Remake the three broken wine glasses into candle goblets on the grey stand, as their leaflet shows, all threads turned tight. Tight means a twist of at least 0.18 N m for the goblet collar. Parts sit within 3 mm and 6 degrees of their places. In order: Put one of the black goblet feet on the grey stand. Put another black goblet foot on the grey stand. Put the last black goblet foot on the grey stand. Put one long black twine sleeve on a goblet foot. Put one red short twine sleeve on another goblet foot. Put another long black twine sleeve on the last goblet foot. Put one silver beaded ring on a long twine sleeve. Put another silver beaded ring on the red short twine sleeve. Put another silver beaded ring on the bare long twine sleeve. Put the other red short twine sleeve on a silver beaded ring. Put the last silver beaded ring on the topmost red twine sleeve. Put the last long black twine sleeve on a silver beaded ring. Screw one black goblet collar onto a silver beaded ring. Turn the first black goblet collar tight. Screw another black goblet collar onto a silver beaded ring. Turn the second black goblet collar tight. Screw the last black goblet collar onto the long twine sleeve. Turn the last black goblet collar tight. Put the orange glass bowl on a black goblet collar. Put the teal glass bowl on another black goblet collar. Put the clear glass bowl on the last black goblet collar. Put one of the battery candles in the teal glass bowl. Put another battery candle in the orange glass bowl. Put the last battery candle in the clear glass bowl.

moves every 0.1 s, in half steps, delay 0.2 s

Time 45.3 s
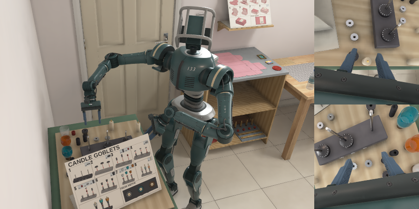C534 R414777612509588453402500481069e435722707 L493783588440580492487500599046e592745558

R420520565503536501500
R420520565503536501500
R418522566503536501500e502496519
R420520565501536502500e500496513
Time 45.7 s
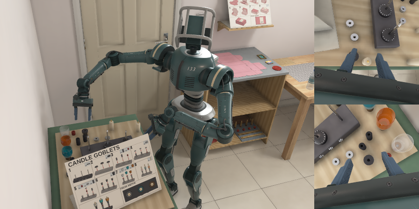C534 R393782628495588454401500512069e436722717 L493783588440580492487500599046e592745558

R427516560501532502500
R436516553502528499503
R454512538502522499500
R471508523500514500500
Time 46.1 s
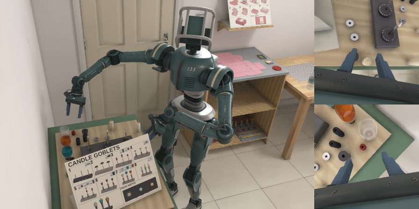C534 R377786641484589457407500536070e436722719 L493783588440580492487500599046e592746558

R485502511
hold
R500500500
hold
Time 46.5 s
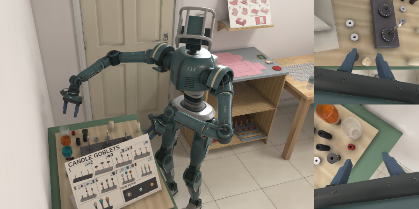C534 R373787644482589458409501542072e436723718 L493783588440580492487500599046e592746558

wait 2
B501501501
B504505504
B508511508
B513517512
B517522516
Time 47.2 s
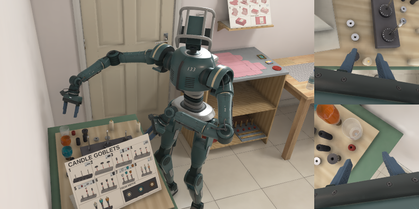C534 R373787642482589458409501541072e436723714 L494782586440580491486500599046e594746555

B520526519
B522530522
B525533524
B526535526
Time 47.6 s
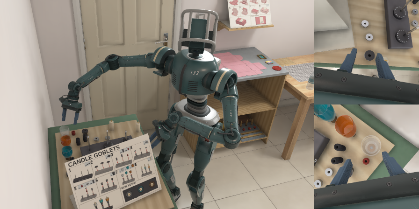C534 R378787619484589457407501536072e437723693 L501783570441580488481500598046e604746544

B527536527
B527536527
B526535526
B524533524
